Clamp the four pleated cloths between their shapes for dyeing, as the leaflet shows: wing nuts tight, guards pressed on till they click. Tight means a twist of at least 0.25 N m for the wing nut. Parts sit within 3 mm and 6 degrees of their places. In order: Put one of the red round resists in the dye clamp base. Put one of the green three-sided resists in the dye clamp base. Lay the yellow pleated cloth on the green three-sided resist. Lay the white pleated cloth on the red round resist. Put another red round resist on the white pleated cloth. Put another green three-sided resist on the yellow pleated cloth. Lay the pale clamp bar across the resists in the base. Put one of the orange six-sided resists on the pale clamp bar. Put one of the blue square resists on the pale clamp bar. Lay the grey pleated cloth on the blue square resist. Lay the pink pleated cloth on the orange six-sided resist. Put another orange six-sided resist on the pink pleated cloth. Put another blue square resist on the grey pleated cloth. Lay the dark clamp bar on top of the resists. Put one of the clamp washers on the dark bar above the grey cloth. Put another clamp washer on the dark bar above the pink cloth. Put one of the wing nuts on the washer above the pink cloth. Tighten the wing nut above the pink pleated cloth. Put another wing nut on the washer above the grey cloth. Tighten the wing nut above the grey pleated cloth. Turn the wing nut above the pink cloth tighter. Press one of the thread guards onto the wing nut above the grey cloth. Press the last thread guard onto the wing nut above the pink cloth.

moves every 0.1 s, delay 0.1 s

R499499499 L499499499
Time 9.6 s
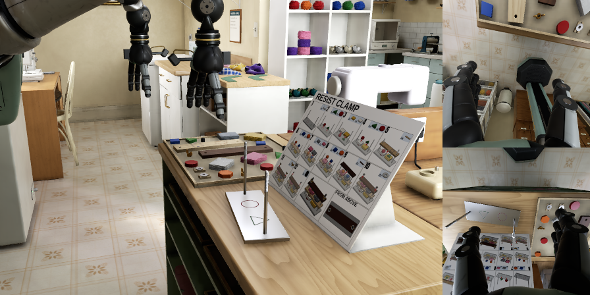C517 R496555514500600500461500592126t500425645i523574647m500574647r477574647e477475443 L438560608499600500540500408126t500576645i523426647m500426647r477426647e369453611

R499497499 L499496499
R499490499e500492502 L499489499e503491499
R499481498e500483501 L499481499e503483499
R499475498e500478501 L499475498e503479499
R499476498e500479502 L499476498e503479499
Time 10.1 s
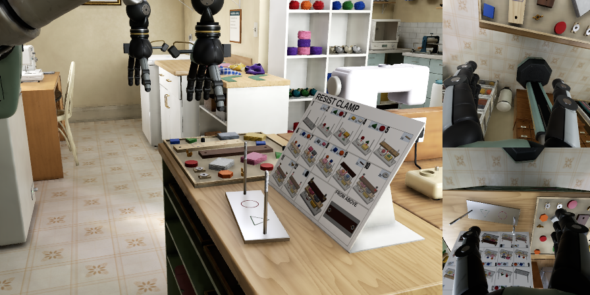C517 R496548513499600499461500592126t500425645i523574647m500574647r477574647e477468443 L438553608499600500540500408126t500576645i523426647m500426647r477426647e369447611

R499476499e500479502 L500476499e503479499
R499482499e501482502 L499482499e504482500
R499489500e502487502 L499489499e505486502
R499497499
hold
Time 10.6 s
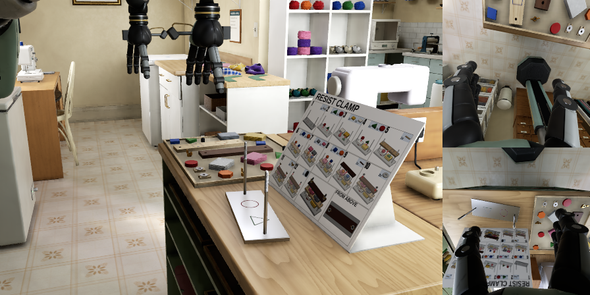C517 R496541514500600499461500592126t500425645i523574647m500574647r477574647e477460443 L438545608499600499540500408126t500576645i523426647m500426647r477426647e369438611

hold
hold
hold
L499498499
L498498501500499500500
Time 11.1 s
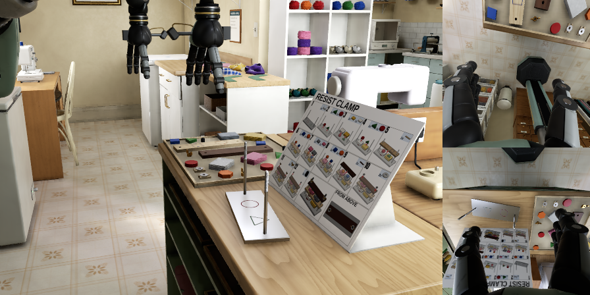C517 R496541513499600499461500592126t500425645i523574647m500574647r477574647e477460443 L438545608499600499540500408126t500576645i523426647m500426647r477426647e369438611

L497497504500498499500
L494496508501497499500
R499499499 L491495511501495499500
L489494514500494499500
L487493516500493498500
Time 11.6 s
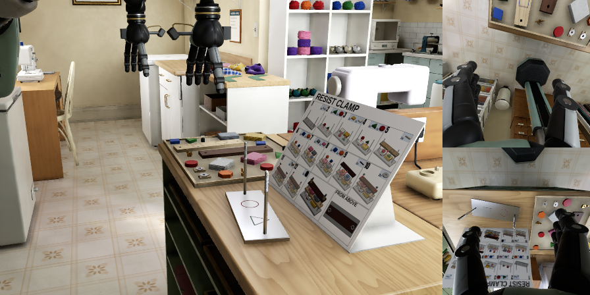C517 R496541513499600499461500592126t500425645i523574647m500574647r477574647e477460443 L435543613501600500546499411126t500576645i523426647m500426647r477426647e364439613

L485494518500492498500
L482494519500491498500
L479495520500490498500
L477496519499489498500
L475498519498488498500
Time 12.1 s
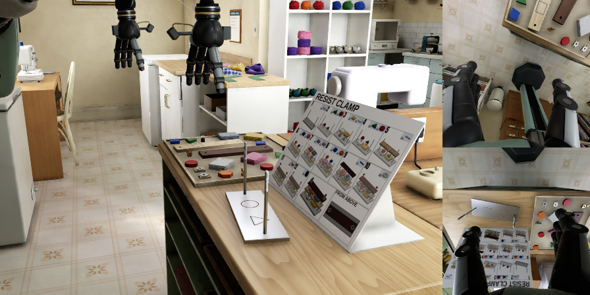C517 R496541514499600499461500592126t500425645i523574647m500574647r477574647e477460443 L425541624505600499561496421126t500576645i523426647m500426647r477426647e350442617

L474500518497488498500
L473503515497488498500
L473506512496488498500e472522510
L474509508494488499500e474526511
L475513504493489499500e475528510
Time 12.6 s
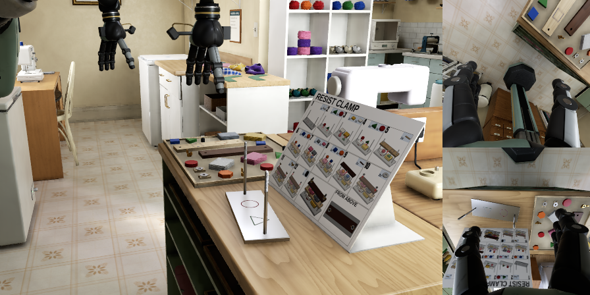C517 R496541514499600499461500592126t500425645i523574647m500574647r477574647e477460443 L412544632510599492577487438126t500576645i523426647m500426647r477426647e332453622

L477517499493489499500e477530509
L480519495492490499500e480534509
L485521491491491499500e484536509
L490521487490491500500e489536509
L495521483490490500500e493536508
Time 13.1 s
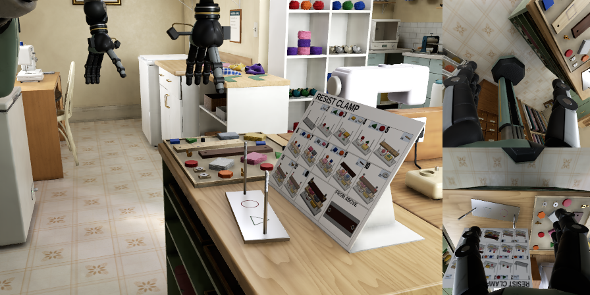C517 R496541514499600499461500592126t500425645i523574647m500574647r477574647e477460443 L403555629515596478587477456126t500576645i523426647m500426647r477426647e321472627

L499521482490490500500e496535507
L503520481490489501500e501534507
L507518481491488502500e505533507
L511517480491488502500e507533507
L514514479491488503500e511530507
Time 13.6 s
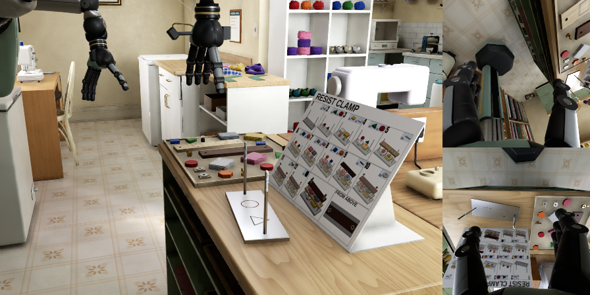C517 R496541514499600499461500592126t500425645i523574647m500574647r477574647e477460443 L407566618519591463595473483126t500576645i523426647m500426647r477426647e320489630

L516513479491487504500e513526507
L517512479492487504500e515524506
L518510479493489505500e517523506
Re500499502 L519508477494490505500e521518506
L520506478495491506500e523513506
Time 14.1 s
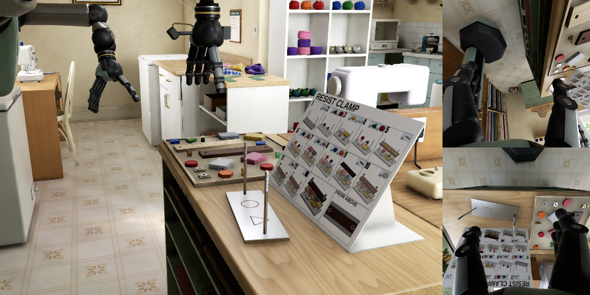C517 R496541514500600499461500592126t500425645i523574647m500574647r477574647e477460443 L416572608519588456598481505126t500576645i523426647m500426647r477426647e328500633

L520505478495491507500e526510506
L519504479497491507500e526508505
L518503480498492507500e526504504
L516502482499493507500e527499504
L516500485501493507500e529496504
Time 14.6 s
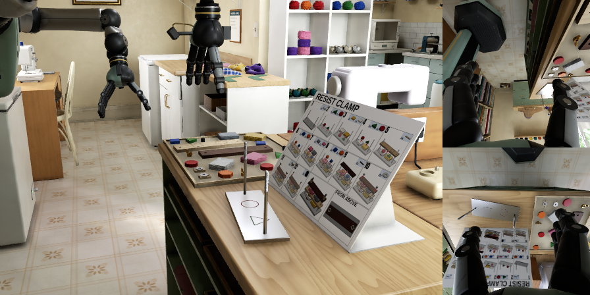C517 R496541514499600499461500592126t500425645i523574647m500574647r477574647e477460443 L426575598514587454598495521126t500576645i523426647m500426647r477426647e342503635

L514499487502492508500e527494502
L512498489503492508500e526491501
L511498492504493507500e526488501
L510497495505493507500e526486501
L509497498506492507500e525484498
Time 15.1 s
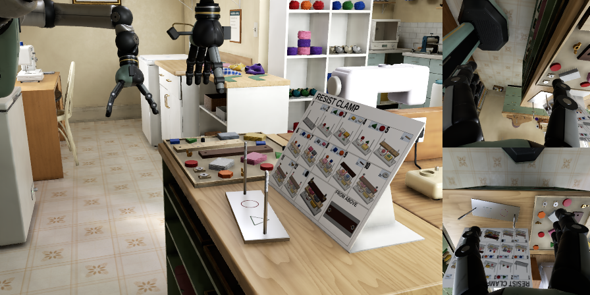C517 R496541514500600499461500592126t500425645i523574647m500574647r477574647e477460443 L433574594508592461593507535126t500576645i523426647m500426647r477426647e355497636

L507496501506492506500e520482499
L506495503507492505500e518481498
L505494505508492505500e518480497
L504494507508491505500e517479496
L503493509508491504500e513479496
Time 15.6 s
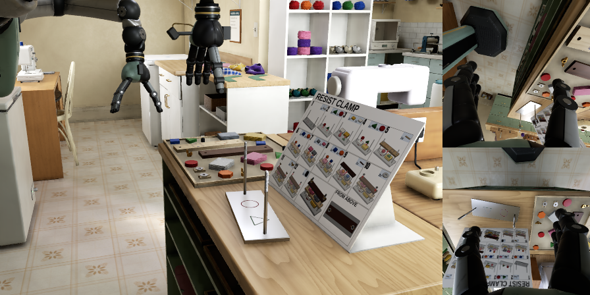C517 R496541514499600499461500592126t500425645i523574647m500574647r477574647e477460443 L436572597503597474586511551126t500576645i523426647m500426647r477426647e364487634

L503492510508492503500e511480496
L502492511508492503500e512481495
L501493512507492503500e510482495
L500492512507493502500e509482494
L500492511507493501500e508484494
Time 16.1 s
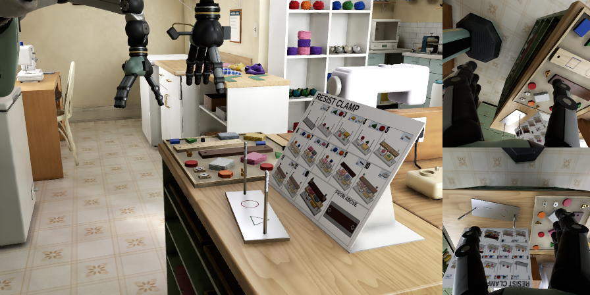C517 R496541514499600499461500592126t500425645i523574647m500574647r477574647e477460443 L437569604501599488576507564126t500576645i523426647m500426647r477426647e368477632

L500492510506494501500e507486495
L499493509505494501500e506488495
L499493508505495501500e506488495
L499494507504496501500e505491496
L499495505503497500500e504493497
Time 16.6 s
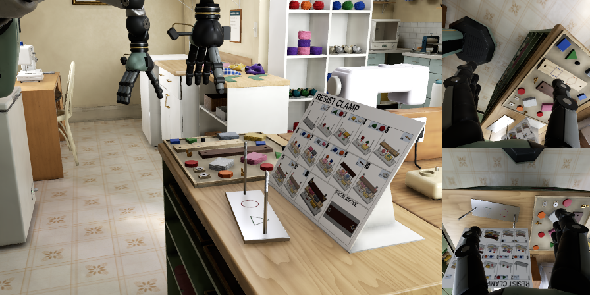C517 R496541513499600499461500592126t500425645i523574647m500574647r477574647e477460443 L438565610500600498569501573126t500576645i523426647m500426647r477426647e369470630

L499496503502498500500
L499497502502499500500
L499499500501499500500
hold
hold
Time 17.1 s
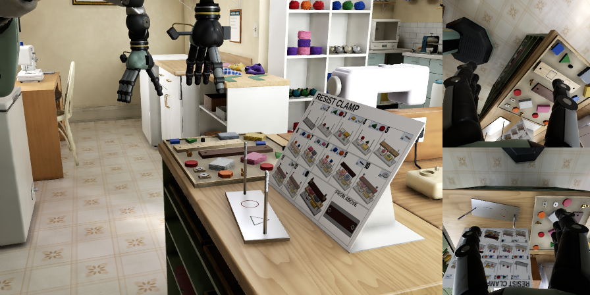C517 R496541514499600499461500592126t500425645i523574647m500574647r477574647e477460443 L438565611500600500567500574126t500576645i523426647m500426647r477426647e369469630

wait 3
L498498498
hold
L499498498
hold
hold
B501500498
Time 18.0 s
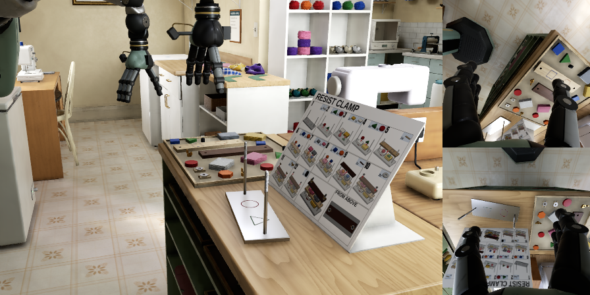C517 R496541514499600499461500592126t500425645i523574647m500574647r477574647e477460443 L437564611500600500567500574126t500576645i523426647m500426647r477426647e369469630

B507501489
B516503475
B527505460
B536507447
B542507437
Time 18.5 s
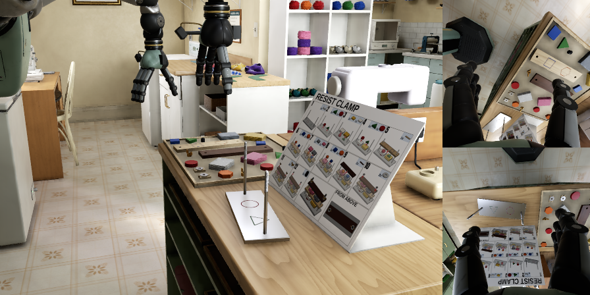C517 R509541502500600499473501596126t500425645i523574647m500574647r477574647e481460437 L464564606500600500577500564126t500576645i523426647m500426647r477426647e395469633

B545507431
B547507429
B545507431
B540506439
B534505447
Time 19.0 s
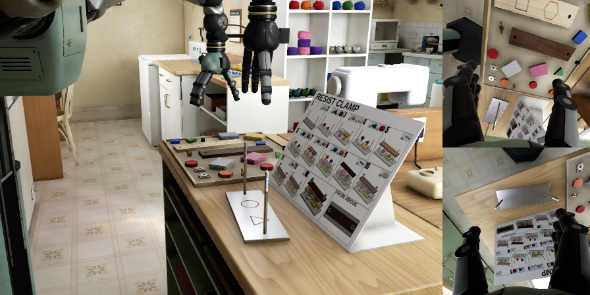C517 R528541478499600500496500600126t500425645i523574647m500574647r477574647e485460418 L508565589500600500589500545126t500576645i523426647m500426647r477426647e451469631

B526504459
B516503475
hold
hold
hold
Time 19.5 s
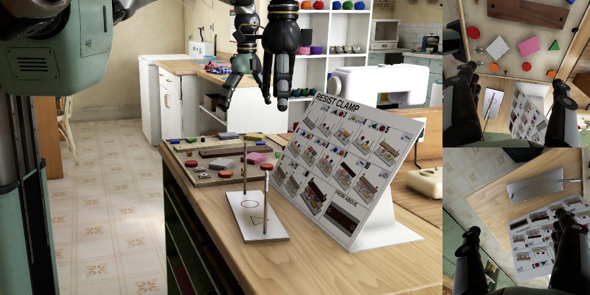C517 R533541468499600500504500600126t500425645i523574647m500574647r477574647e485460412 L522564581500600500593500537126t500576645i523426647m500426647r477426647e469469628

hold
hold
hold
hold
hold
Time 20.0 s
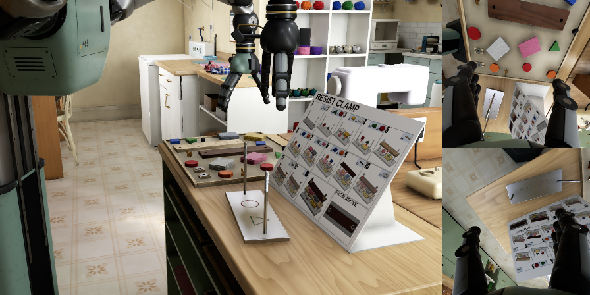C517 R533541468499600500504500600126t500425645i523574647m500574647r477574647e485460413 L522565581500600500593500537126t500576645i523426647m500426647r477426647e469469627

hold
R495498493e496496496 L501500498500498500500t500498500i500502500m500502500r500502500
R493498484e490489491 L506504496500495500500t500494500i500506500m500506500r500506500
R488496469e480482481 L513516492500490501500t500491500i500509500m500509500r500509500
R483495457e471477473 L520529489500486501500t500489500i500510500m500510500r500510500
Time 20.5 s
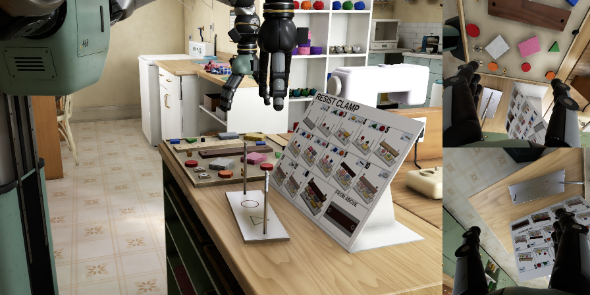C517 R530540461499600499504501600126t500425645i523574647m500574647r477574647e480455408 L525568580499600500589501545121t500570645i523432647m500432647r477432647e472470625

R478494448e464478468 L524539488500483500500t500490500i500510500m500510500r500510500
R475493443e463487463 L525545487500481500500t500492500i500511500m500511500r500511500e529532479
R475492442e464499461 L522547488500483500500t500493500i500511500m500511500r500511500e527536481
R476492442e465505462 L519547491500485500500t500494500i500511500m500511500r500511500
R476493444e464504468 L512540494499490499500t500494500i500511500m500511500r500511500
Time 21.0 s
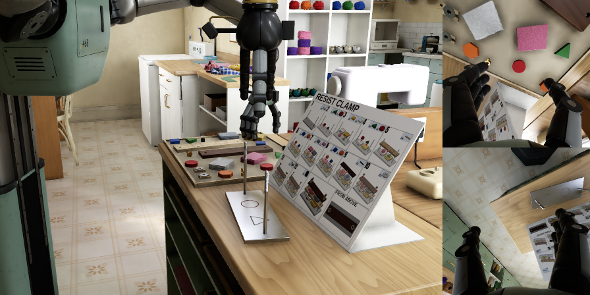C517 R518537431500600500504500600126t500425645i523574647m500574647r477574647e459450387 L538592574498600500571502570093t500559646i523448647m500448647r477448647e487484614

R477493446e464500475 L506532497499495499500t500493500i500511500m500511500r500511500
R479493453e469502480 L501522499t500492499i500511500m500511500r500511500
R483494463e478505484 L499513500t500491499i500510500m500510500r500510500
R488496475e487505490 L499506501t500490500i500505500m500505500r500505500
R493497485e494503496 Lt500490500i500504500m500504500r500504500
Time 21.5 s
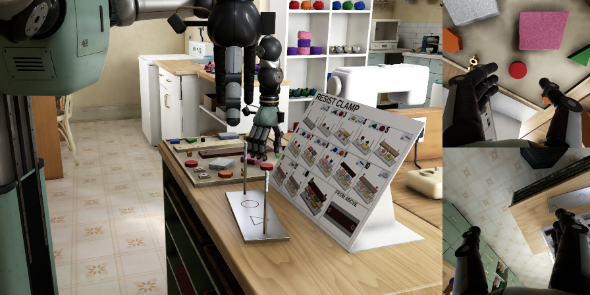C517 R508534409500600501504499600126t500425645i523574647m500574647r477574647e443453375 L539603573498600499568502573069t500549645i523462647m500462647r477462647e490491611

R497498493e499501499 Lt500490500
Re502499501 Lt500500499
Lt500492499i500507499m500507499r500507499
Lt500498500i500501500m500501500r500501500
Lt500498500
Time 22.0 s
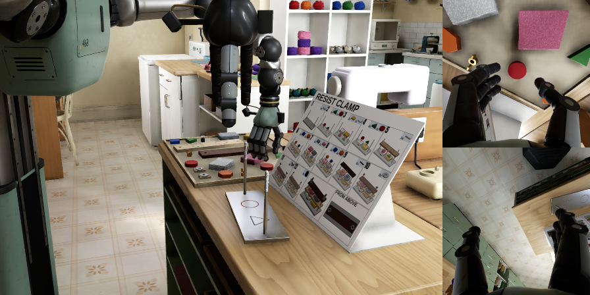C517 R508534407499600500504500600126t500425645i523574647m500574647r477574647e442453374 L540603573498600499568502573056t500540645i523467646m500467646r477467646e490491611

Lt500498500i500497500m500497500r500497500
R498499500
hold
R498499501 L500499501
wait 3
L498506500
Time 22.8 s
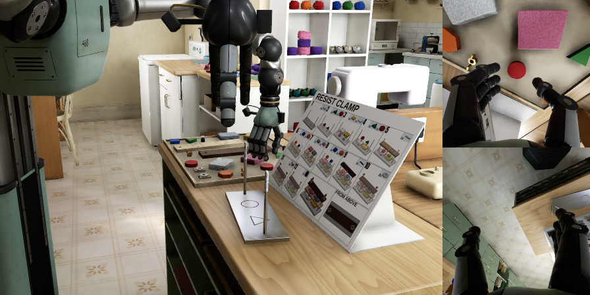C517 R507533407499600500504500600126t500425645i523574647m500574647r477574647e442453374 L540603573498600499568502573057t500538645i523464646m500464646r477464646e490491611

L498513500
L499518501
L499519501
L498515500
L499508500500500500500
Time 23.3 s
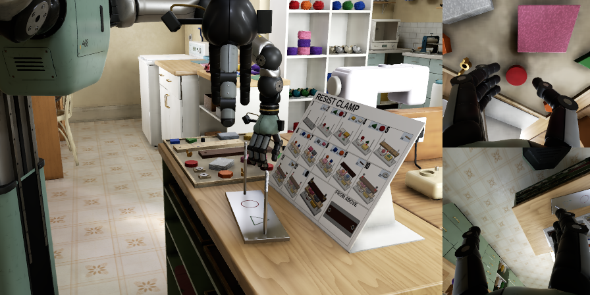C517 R507534407499600500504500600126t500425645i523574647m500574647r477574647e442453374 L539612573498600499568502573057t500538645i523464646m500464646r477464646e491496610

hold
hold
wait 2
Lt500497500i500503500m500503500r500503500
Lt500493500i500507500m500507500r500507500
Lt500490500i500510500m500510500r500510500
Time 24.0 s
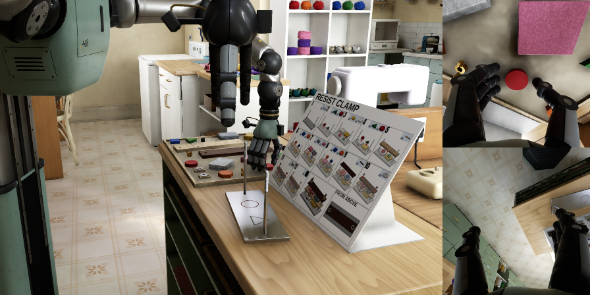C517 R507533407499600500504500600126t500425645i523574647m500574647r477574647e442453374 L540613573498600499568502573055t500537645i523465646m500465646r477465646e491497609

Lt500495500i500503500m500503500r500503500
Lt500496500i500502500m500502500r500502500
Lt500492498i500504499m500504499r500504499
Lt500490498i500506499m500506499r500506499
Lt500491498
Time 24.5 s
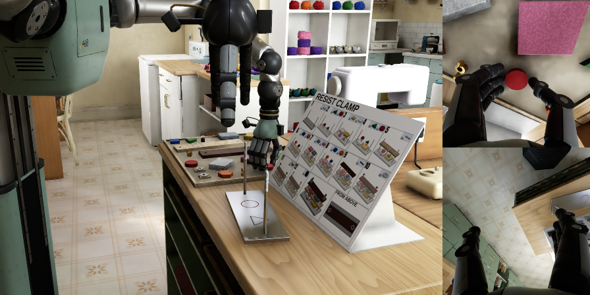C517 R507533407499600500504500600126t500425645i523574647m500574647r477574647e442453374 L540613573498600499568502573040t500529644i523472646m500472646r477472646e491497609

Lt500492499i500504500m500507499r500504500
Li500503500m500508499r500503500
Li500503500m500509499r500503500
Lt500493498m500511498
Lt500492498i500502500r500502500
Li500502500r500502500
hold
L499496500
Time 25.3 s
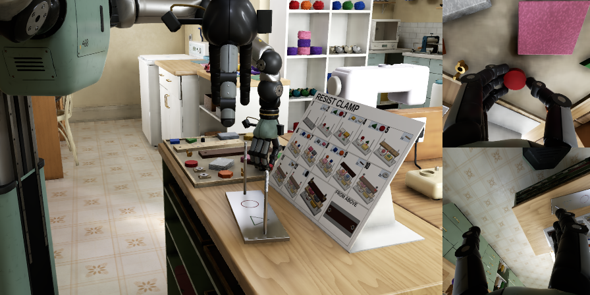C517 R507533407499600500504500600126t500425645i523574647m500574647r477574647e442453374 L540613573498600499568502573037t500526644i523480646m500471647r477480646e491497609

L499490500
L499477499
L498462495
L496453486500501500500
L492451475500502500500e501473494
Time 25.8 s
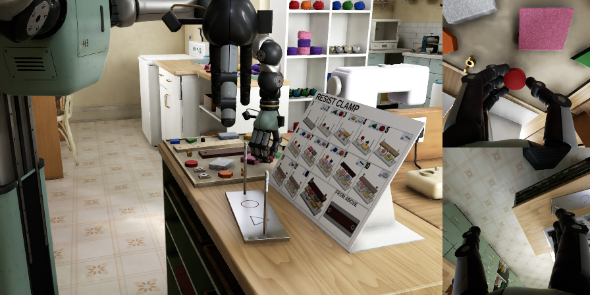C517 R507533407499600500504500600126t500425645i523574647m500574647r477574647e442453374 L539601571498600499568502573037t500526644i523480646m500471647r477480646e489489612

L490455463500502500500
L488461456500503501500
L487467451500504501500
R499499500 L487471449500503501500
L486473447500503500500m500512498e513484467
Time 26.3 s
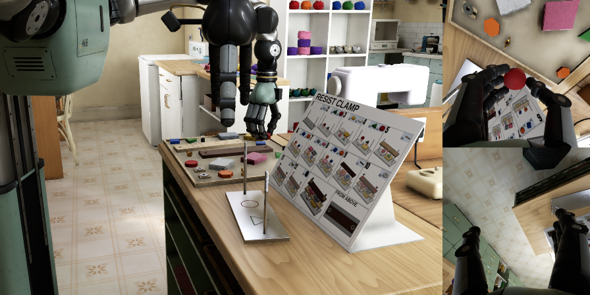C517 R507534407499600500504500600126t500425645i523574647m500574647r477574647e442453374 L533578546498600499572502569037t500526644i523480646m500471647r477480646e493478602

L485475447500504500500
L485478446500504500500e512485460
L485483444500504501500e510480454
L485491444500504501500e510487452
L485501445500504500500e510500453
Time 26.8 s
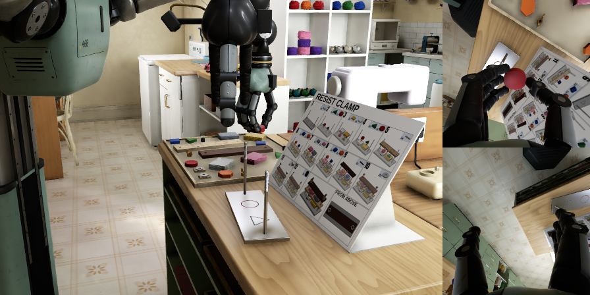C517 R507533407499600500504500600126t500425645i523574647m500574647r477574647e442453374 L525568516498600500577502564037t500526644i523480646m500471647r477480646e499469580

L487519455e511515460
L493540475499501500500t500493499e511528473
L497554492e510537486
L499558501e508540491
L499553502t500494499m500510498e506538494
